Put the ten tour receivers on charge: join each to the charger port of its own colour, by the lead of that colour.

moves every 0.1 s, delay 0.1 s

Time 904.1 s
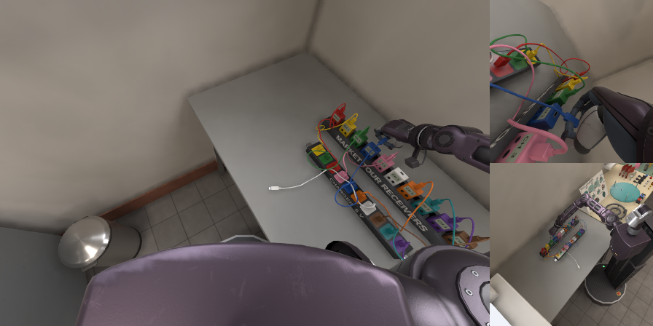C563 R609632337520596517450495586002t515528590i515549591m505538553r491535548l482534543e614554255 E500563

hold
R498499500
hold
R498500500
R498503500t501504499i501495498r500501499l500501500
R498507500t501503499
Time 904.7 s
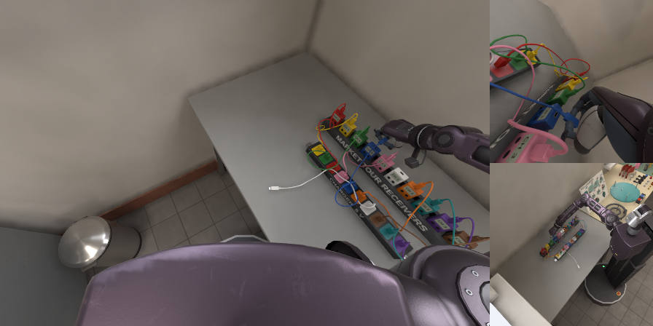C563 R609632337520596517450495586002t515528590i515549591m505538553r491535548l482534543e614554255 E500563

R498508500i501496498
R498506499t500503499
R499505500m500500501r500500501
R499505500l501499501
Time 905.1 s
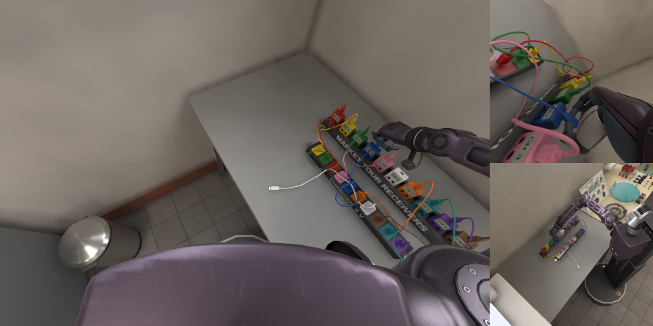C563 R609635337520596517450495586003t515528590i516549591m505538553r491536547l482535543e613555256 E500563

R498505499t500503499i500497498
R495506498m500500501r500499501
R494505497
R494504497l500500501
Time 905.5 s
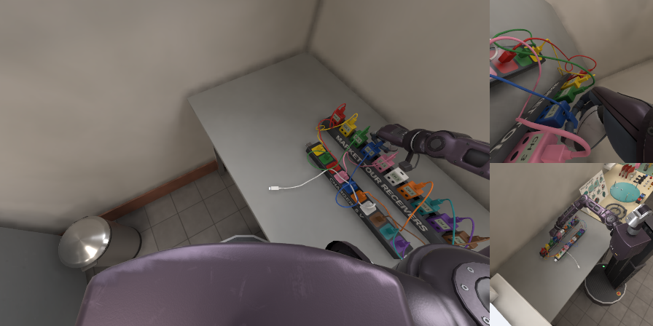C563 R608637337520596517450495586003t514528590i515549591m505537554r491535548l482534544e613556257 E500563

R495503497m500500501
hold
R496502498
R495502498500500500500
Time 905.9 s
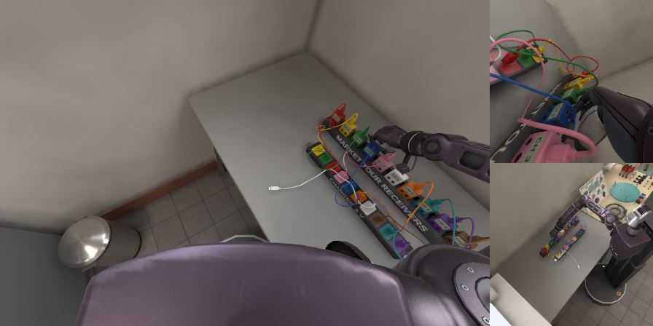C563 R607638336520596517450495586003t514528590i515550591m505537555r491535549l482534545e613556257 E500563

R495502498
R495502498
R495502497
hold
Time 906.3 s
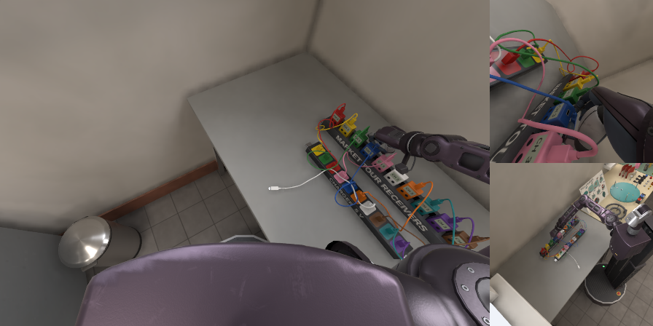C563 R607638336520596518450495587003t513528590i515550591m505537555r491535549l482534545e613556257 E500563

hold
R499493500
R501484502
R497477500501500499500
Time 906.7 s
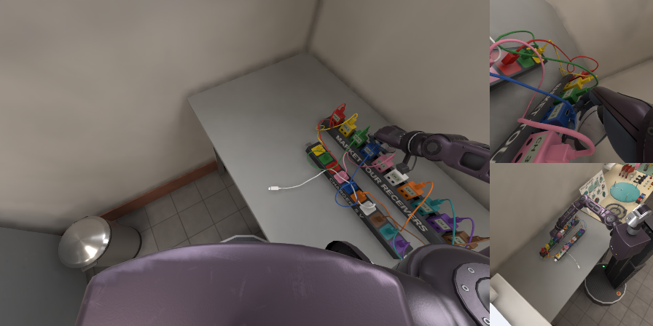C563 R607636337520597517450495586003t514528590i515550591m505537555r491535549l482534545e613556256 E500563

R490477494501500498500t502502500i500498500m500500501r500500501
R481484489501500497500l500500501
R475493486502500497500t501502499r500500501
R475505487502500498500r500500501
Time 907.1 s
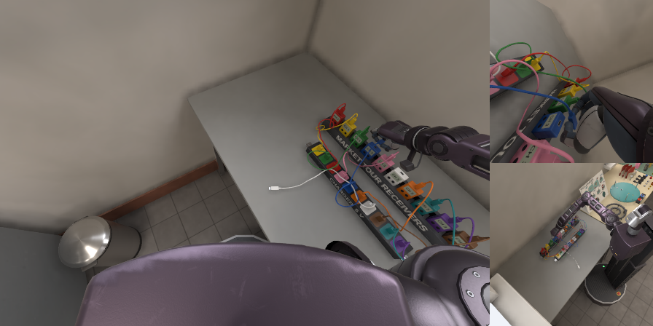C563 R603629334523596518450495586003t515527591i515550592m505537556r492535550l482534545e614553252 E500563

R480514490501500498500t500503499i500496499
R488520495i501496498
R495521498500500500500
R501515501500500501500
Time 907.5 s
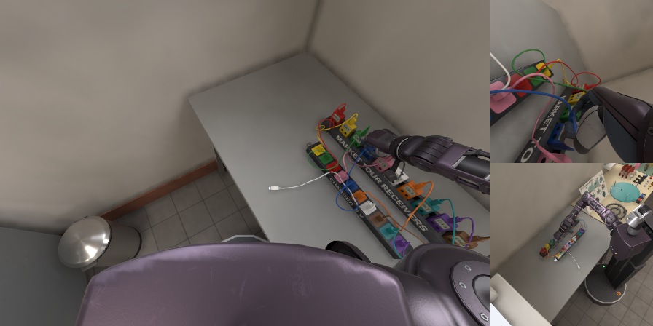C563 R597635331525595520450495586003t515527591i515549592m505537556r492535550l482534546e614554251 E500563

R505506503499500502500t500504498r500500499
R507499504498500503500
R507495504498500504500
R506495503497500505500
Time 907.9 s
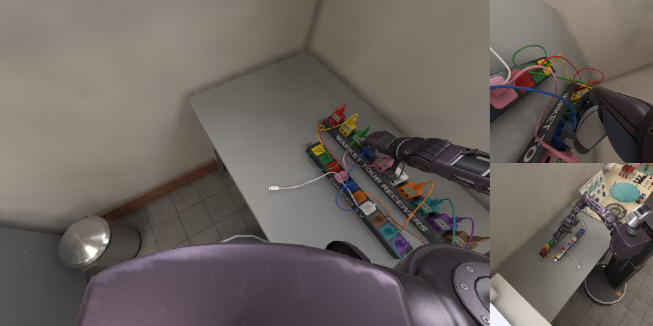C563 R599637332521596518450495586003t515528590i516549591m505537556r492535550l482534546e614555254 E500563

R506496504497500505500
R506497504497501505500
R505497504497501505500
R507498505498500504500
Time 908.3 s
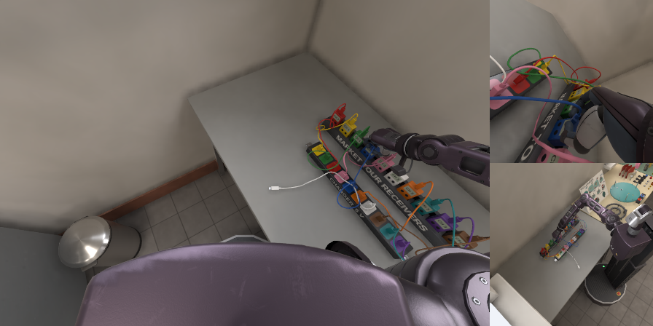C563 R601636333514598513451495587003t515528590i516549591m505537556r492535550l482534546e614554255 E500563

R507499505
R507499505
R506498505500501500500
R506498505
